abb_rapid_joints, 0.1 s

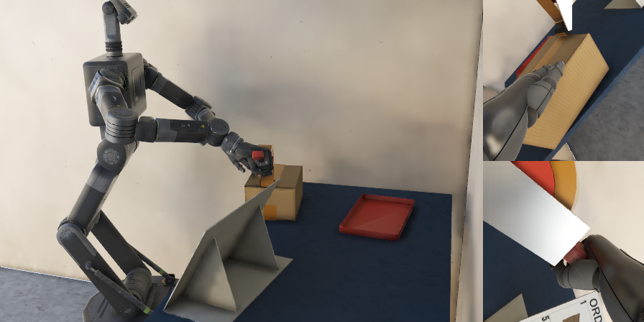R joints 58 67 -70 91 27 -40 31, 579 -468 987, 32 -42 -85, 94 23 25, 0, tips 38 65 101, 20 41 66, 5 40 65, -10 36 62, -22 34 59. L joints 52 14 -81 89 21 -53 48, 469 -93 860, 13 -9 -99, -79 59 -15, 30, tips 56 -104 74, 27 -143 97, 4 -154 101, -17 -145 97, -40 -123 85. Torso joints 378. Base. Camera 609 -2192 1592, -6 95 -30, 100 5 -4
T_ROB_R: MoveAbsJ [57.8,67.2,-69.6,91.0,26.8,-40.4,30.6], vmax, fine, tool0;
T_ROB_R: g_MoveTo 0.0;
T_ROB_R: Set_thumb [38.3,65.3,101.2];
T_ROB_R: Set_index [20.5,41.4,65.6];
T_ROB_R: Set_middle [5.1,40.1,64.8];
T_ROB_R: Set_ring [-9.7,35.7,61.6];
T_ROB_R: Set_little [-22.5,34.1,59.2];
T_ROB_L: MoveAbsJ [51.7,13.9,-81.1,88.9,20.5,-52.8,47.8], vmax, fine, tool0;
T_ROB_L: g_MoveTo 30.1;
T_ROB_L: Set_thumb [55.7,-103.7,74.2];
T_ROB_L: Set_index [26.9,-143.5,97.0];
T_ROB_L: Set_middle [4.1,-154.0,101.2];
T_ROB_L: Set_ring [-17.4,-144.6,97.1];
T_ROB_L: Set_little [-39.8,-122.7,84.9];
Set_torso [377.7];
Set_base [0.0,0.0,0.0];

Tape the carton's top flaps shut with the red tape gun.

T_ROB_R: MoveAbsJ [58.0,67.0,-69.6,91.0,26.9,-40.7,30.4], vmax, fine, tool0;
T_ROB_R: Set_thumb [34.1,70.5,98.5];
T_ROB_R: Set_index [21.1,45.2,52.9];
T_ROB_R: Set_middle [6.1,46.1,56.8];
T_ROB_R: Set_ring [-10.6,40.8,49.7];
T_ROB_R: Set_little [-22.8,39.1,44.2];
T_ROB_L: MoveAbsJ [52.3,13.3,-81.7,87.4,23.4,-53.6,46.5], vmax, fine, tool0;
T_ROB_L: g_MoveTo 15.0;
T_ROB_L: Set_thumb [55.7,-103.6,74.3];
T_ROB_L: Set_index [26.9,-143.3,97.3];
T_ROB_L: Set_middle [5.2,-138.1,116.1];
T_ROB_L: Set_ring [-17.3,-144.7,97.0];
T_ROB_L: Set_little [-39.9,-122.7,85.0];
Set_base [-0.1,0.0,0.0];
